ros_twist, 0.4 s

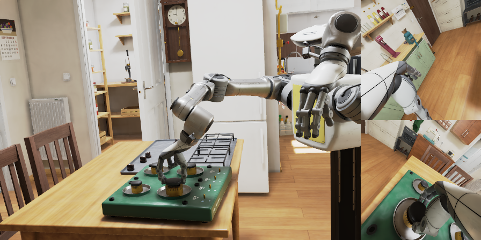R 715 103 110, 0 1 -100, 80 -60 -1, 51, tips 13 16 134, 26 83 135, 7 83 135, -11 47 60. L 472 571 352, 0 -1 -100, -85 -53 1, 104, tips 9 10 133, 25 -112 135, 6 -113 135, -11 -113 131. Base. Camera 960 1299 539, -23 -96 -18, -97 25 -8

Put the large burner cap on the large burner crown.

right_twist: {linear: {x: 0.000, y: 0.000, z: -0.019}, angular: {x: 0.01, y: 0.01, z: 0.00}}
right_gripper: {position: 0.037}
right_thumb: {thumb_x: 0.000, thumb_y: 0.000, thumb_z: 0.000}
right_index: {index_x: 0.000, index_y: 0.000, index_z: 0.000}
right_middle: {middle_x: 0.000, middle_y: 0.000, middle_z: 0.000}
right_ring: {ring_x: 0.000, ring_y: 0.000, ring_z: 0.000}
left_twist: {linear: {x: 0.000, y: 0.000, z: 0.000}, angular: {x: 0.00, y: 0.00, z: 0.00}}
left_gripper: {position: 0.104}
left_thumb: {thumb_x: 0.000, thumb_y: 0.000, thumb_z: 0.000}
left_index: {index_x: 0.000, index_y: 0.000, index_z: 0.000}
left_middle: {middle_x: 0.000, middle_y: 0.000, middle_z: 0.000}
left_ring: {ring_x: 0.000, ring_y: 0.000, ring_z: 0.000}
cmd_vel: {linear: {x: 0.000, y: 0.000}, angular: {z: 0.000}}
